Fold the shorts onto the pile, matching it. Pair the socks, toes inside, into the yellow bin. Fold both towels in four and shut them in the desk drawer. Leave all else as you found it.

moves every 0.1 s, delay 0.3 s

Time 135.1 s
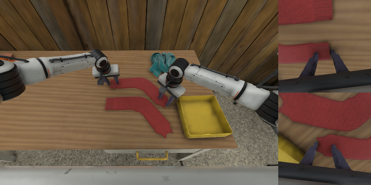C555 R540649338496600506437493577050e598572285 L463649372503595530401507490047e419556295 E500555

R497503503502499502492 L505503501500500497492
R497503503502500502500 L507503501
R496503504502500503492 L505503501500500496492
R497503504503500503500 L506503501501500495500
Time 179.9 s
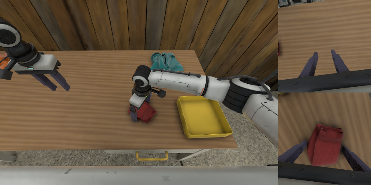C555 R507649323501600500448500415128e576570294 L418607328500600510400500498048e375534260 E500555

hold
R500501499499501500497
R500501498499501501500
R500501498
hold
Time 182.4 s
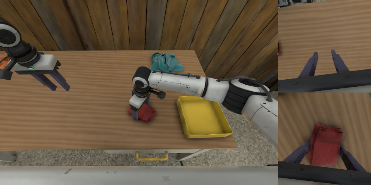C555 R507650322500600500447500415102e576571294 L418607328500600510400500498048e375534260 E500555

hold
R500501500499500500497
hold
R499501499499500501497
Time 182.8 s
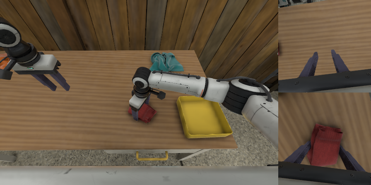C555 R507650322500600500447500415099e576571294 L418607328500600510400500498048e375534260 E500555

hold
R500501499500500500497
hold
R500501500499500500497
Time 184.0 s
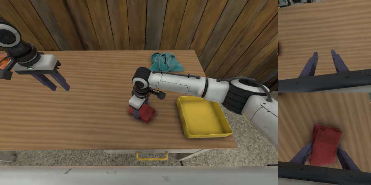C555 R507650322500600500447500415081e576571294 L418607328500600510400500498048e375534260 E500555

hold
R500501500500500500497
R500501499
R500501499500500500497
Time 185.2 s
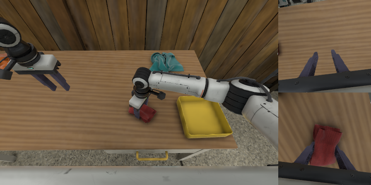C555 R507650321500600500447500415067e576571293 L418607328500600510400500498048e375534260 E500555

hold
R500501500499500500497
hold
R500501500500500500497
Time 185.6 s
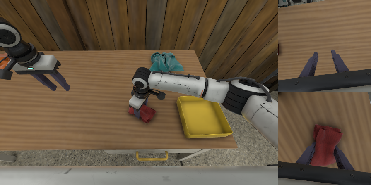C555 R507650321500600500447500415062e576571293 L418607328500600510400500498048e375534260 E500555

R500501499
R499501499499500500497
hold
R500501500500500500497
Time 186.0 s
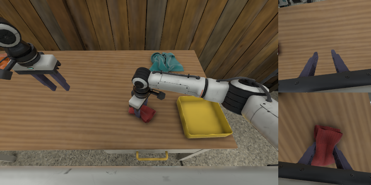C555 R507650321500600500447500415056e576571293 L418607328500600510400500498048e375534260 E500555

R500501500
hold
hold
hold
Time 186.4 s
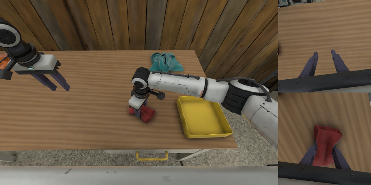C555 R507650321500600500447500415051e575571293 L418607328500600510400500498048e375534260 E500555

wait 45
R500501500499500500492
hold
hold
hold
hold
hold
hold
R500501500500500501496
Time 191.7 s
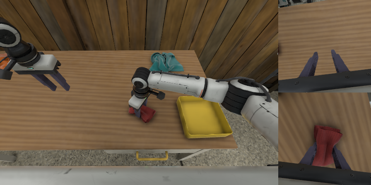C555 R507650321500600500447500415051e575571294 L418607328500600510400500498048e375534260 E500555

hold
hold
R500501500500500500492
hold
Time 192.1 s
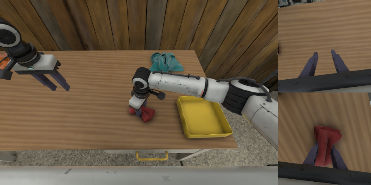C555 R507650321500600500447500415040e576571293 L418607328500600510400500498048e375534260 E500555

R500500500500500500496
hold
hold
hold
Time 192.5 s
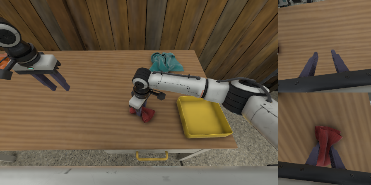C555 R507650321500600500447500415032e576571293 L418607328500600510400500498048e375534260 E500555

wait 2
R500496501e499495503
R500492501
R500487500500500499500
R500483499
R499481500
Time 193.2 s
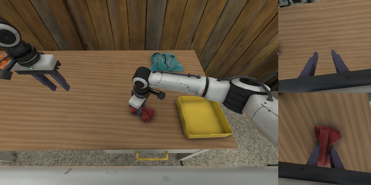C555 R507648321500600500447500415029e576570294 L418607328500600510400500498048e375534260 E500555

R500482501
R500485500
R500489500
hold
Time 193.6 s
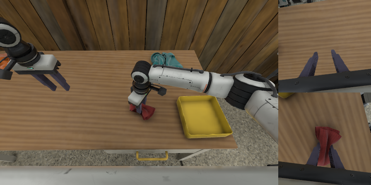C555 R506641321500600500447500415029e576567295 L418607328500600510400500498048e375534260 E500555

R500499500
R500500500
hold
R500499500
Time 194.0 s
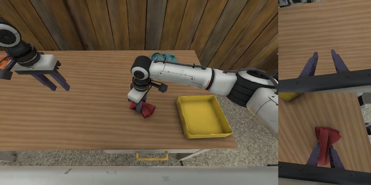C555 R507637321500600500447500415029e577565296 L418607328500600510400500498048e375534260 E500555

R504495501500499500500
R509490501500498500500
R514484501500497500500
R519480501500496500500
R522480502500495500500
R523482501499495500500
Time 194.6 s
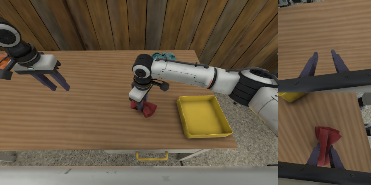C555 R509635321500600500448500415029e579564296 L418608328500600510400500498048e375534260 E500555

R525485501499495500500
R527490500500494500500
R528494499500493500500e524491493
R529496499499493499500
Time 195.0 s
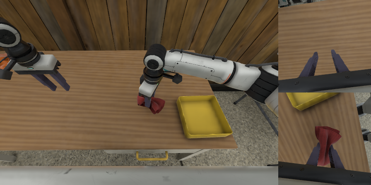C555 R518626322500600500454500411029e588560295 L418607328500600510400500498048e375534260 E500555

R529497498499493499500
R530498497500493500500
R530498495500493500500
R529498495500493500500
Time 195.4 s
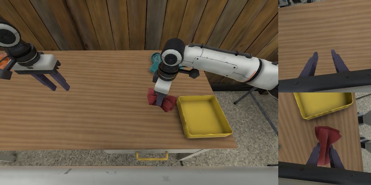C555 R530623322500600500464500407029e599556292 L418607328500600510400500498048e375534260 E500555

R529499495499493500500
R529499494499493500500
R529499494500493499500
R529499495500493499500
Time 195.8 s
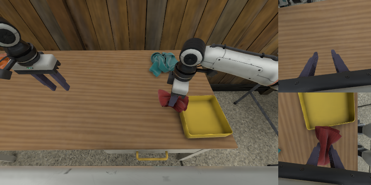C555 R543622320500600500474500403029e610554285 L418607328500600510400500498048e375534260 E500555

R529499495500493500500
R529499494500493500500
R529499494500493500500
R529499495499493500500
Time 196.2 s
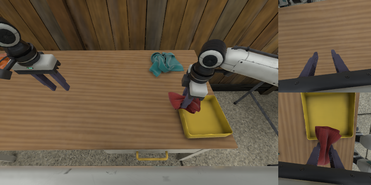C555 R556621318500600500485500401029e620552278 L418607328500600510400500498048e375534260 E500555

R529500495499493499500e516491480
R529502496500494499500e514490481
R527507496500496500500
R524515497
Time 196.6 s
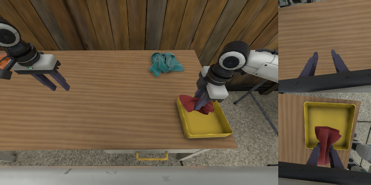C555 R569621315500600500496500400029e628550268 L418607328500600510400500498048e375534260 E500555

R519521498
R513525498
R506528499
R502528500
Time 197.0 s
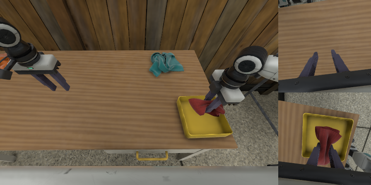C555 R581625314500600499502499400029e633548260 L418607328500600510400500498048e375534260 E500555

R500523500
R500516500
R499508500
hold
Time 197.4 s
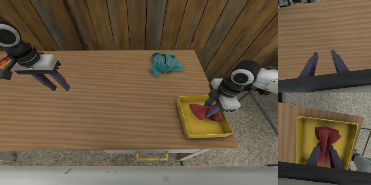C555 R585637313500600499502499400029e633551259 L418607328500600510400500498048e375534260 E500555

hold
hold
hold
hold
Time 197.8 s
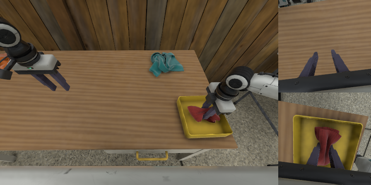C555 R585641313500600499502499400029e632553259 L418607328500600510400500498048e375534260 E500555

R500500500
R500502500
R500505500
R500506500
R500505500501500500500
R500505500
R500505500
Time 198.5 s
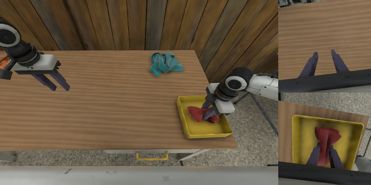C555 R585642313500600499502499400029e632553260 L418607328500600510400500498048e375534260 E500555

R500506500
R500506500
R500505500
R500505500
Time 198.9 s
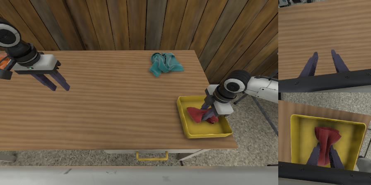C555 R585645313500600500502500400029e632554259 L418607328500600510400500498048e375534260 E500555

R500505500500500500517
hold
hold
hold
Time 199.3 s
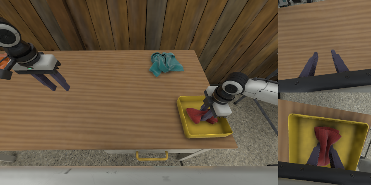C555 R585647313500600500502500400029e632555260 L418607328500600510400500498048e375534260 E500555

hold
hold
hold
hold
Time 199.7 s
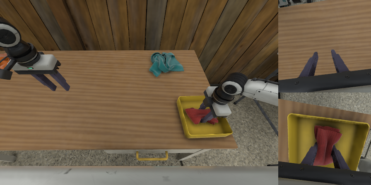C555 R585648313500600500502500400046e631555260 L418607328500600510400500498048e375534260 E500555

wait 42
R500500500500500500524
hold
hold
hold
R500500500500500500525
hold
hold
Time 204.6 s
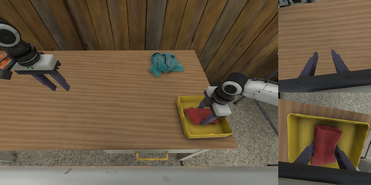C555 R585648313500600500502500400070e631555260 L418607328500600510400500498048e375534260 E500555

hold
R500500500500500500523
hold
hold
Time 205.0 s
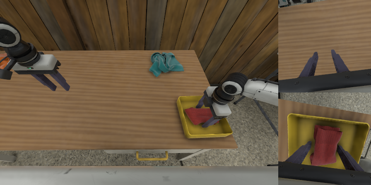C555 R585648313500600500502500400095e631555260 L418607328500600510400500498048e375534260 E500555

hold
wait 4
R500491500
R500480500
R501469500
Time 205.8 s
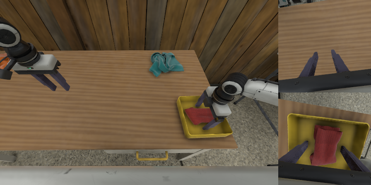C555 R585648313500600500502500400118e631555260 L418607328500600510400500498048e375534260 E500555

R501461500
R500459500500501501500
R500463500500504501500
R499472501501509502500
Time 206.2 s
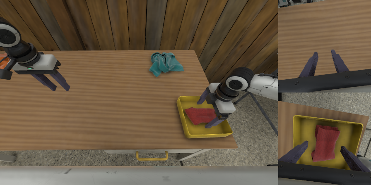C555 R585639313500600501502500400118e633552259 L418607328500600510400500498048e375534260 E500555

R498481503502513503500
R498486504502515503500
R497487506502516503500
R496488508502516503500e501494500
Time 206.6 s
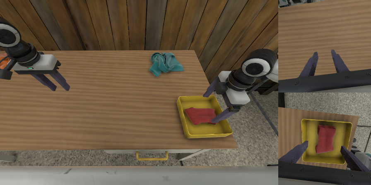C555 R585624313499600502497502400118e635547256 L418607328500600510400500498048e375534260 E500555

R496488509503515503497
R496488510503515503500
R495488512503516503500
R494489514502516503500
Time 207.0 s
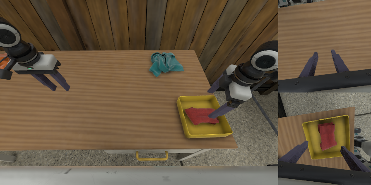C555 R584617316495600506471504404118e636545255 L418607328500600510400500498048e375534260 E500555

R493490515502515503500
R493491516503515503500
R493492517503516502500
R492492519503516502500
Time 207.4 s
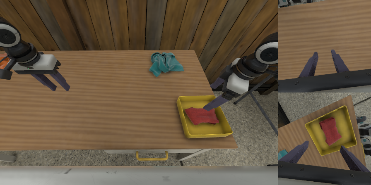C555 R581612321493599512448506415115e635544256 L418607328500600510400500498048e375534260 E500555

R492492521503515503500
R491493521503515503500
R490494522503515503500
R490494524503515503500
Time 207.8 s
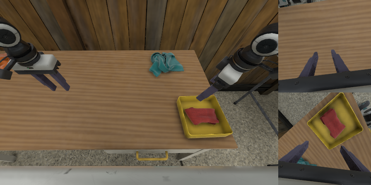C555 R578608329492598518429507430115e633545261 L418607328500600510400500498048e375534260 E500555

R490494525503516503497
R490495526503516503500e487500518
R489496527503515503500e486498519
R488496528503515503500
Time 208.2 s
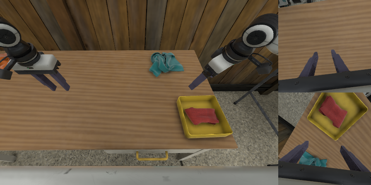C555 R574605339493597524414506449115e629546267 L418607328500600510400500498048e375534260 E500555

R488497529503516502500
R488497530503516502500
R488499529503515503500
R490499525503512502500
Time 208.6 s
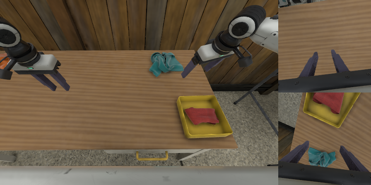C555 R569603351495596529404503472112e622546276 L418607328500600510400500498048e375534260 E500555

R492499518503508501500
R496500509502504501500
R499500503
hold
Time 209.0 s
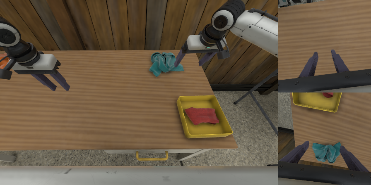C555 R564602363499594533400501494112e613547285 L418607328500600510400500498048e375534260 E500555

hold
B501500499
B510500489
B523499474
R502503502 B534499463
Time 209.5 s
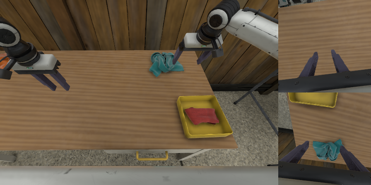C555 R562602366499594535400500498112e612547286 L418607328500600510400500498048e375534260 E500555

L502501503 B534499463
B522500475
L499499498
R498496497 L498498496
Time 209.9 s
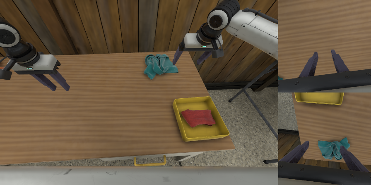C555 R563602366499594535400500498112e612547286 L418607328500600510400500498048e375534260 E500555

L499499498501500500500
L500501501
hold
hold
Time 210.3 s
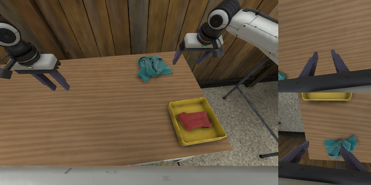C555 R563602366499594535400500498112e612547286 L418607328500600510400500498048e375534260 E500555

hold
hold
R499500502501500500495 L510500504501500500503
R499500505 L521500508503500500504
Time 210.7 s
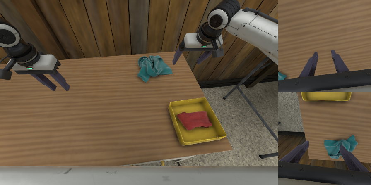C555 R563602366499594535400500498112e612547286 L418607328500599510400500498048e375534260 E500555

R498502508502499501492 L533501512505500500500
R497502510503498501492 L541501516506500500500
R497503511503498501500 L545501518506500500500
R497505512503499501492 L545502518506500500503e522500529
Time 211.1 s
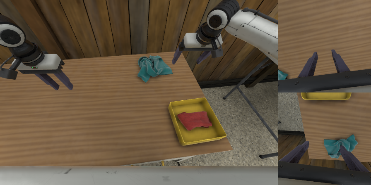C555 R562602367499593536400500498106e611547286 L423607330500599512400500498052e376534263 E500555

R497506512503499501500 L544504519507500500500e524500528
R497507512503499501492 L544504520507501500500e527501528
R497509513503498501500 L544505520507501500500e528504527
R497510513504498501492 L543506521507500499503e529504525
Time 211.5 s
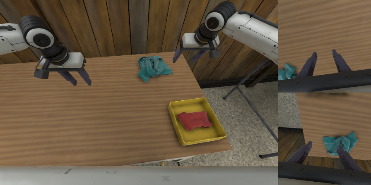C555 R561604372497592539400498495090e610549287 L442608337499598521400500498055e385535275 E500555

R496511513504499501500 L542507521508500499500
R496512514504499501492 L542507522508500500500
R496514514504498501500 L542509523508500500500
R497515514504498501492 L541509524508501500504
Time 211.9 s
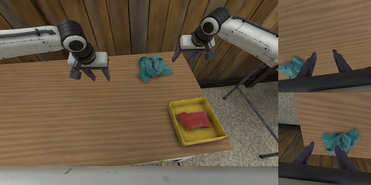C555 R559607377494590544400497493074e608551288 L461610346499595531400500498058e398536287 E500555

R497515515504498501500 L540510524508501500500e538509515
R497517516504498501492 L539511525509500500500e538510512
R497519516504499501500 L538513526509500499500e539512510
R497519516504499501496 L537515526509501499500e538512507
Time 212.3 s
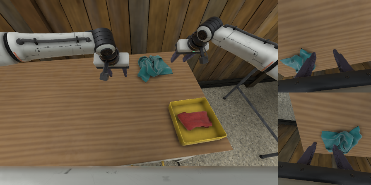C555 R558613384492587548401496490058e605554289 L480614357499591541400500498062e414540296 E500555

R498521516 L535519525506501500500
R498523516 L532524524503500500500
R498527514501500501500 L527530523
R498528513 L522533522
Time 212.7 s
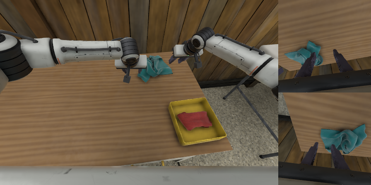C555 R556622391489584553401495487046e601559290 L497620368499585552400500499062e432545301 E500555

R499522510 L517528518
R499516507 L511520512
R500508504 L505510506
hold
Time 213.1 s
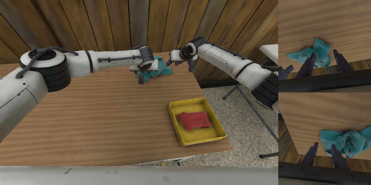C555 R555633397488584553401494487046e591563293 L510633378499584554400500498062e452554299 E500555

R500500500500500499500 L499500501
hold
L499501501
R500501499 L499503500
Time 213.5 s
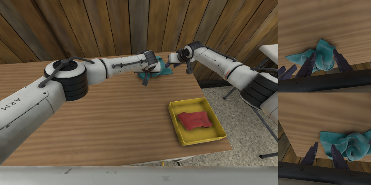C555 R555638399488583554401494487046e587565293 L513638381499584554400500499062e460558297 E500555

R500504499 L500505498
R501507498 L500507497
R500509498 L500509497
R500510499 L500511497
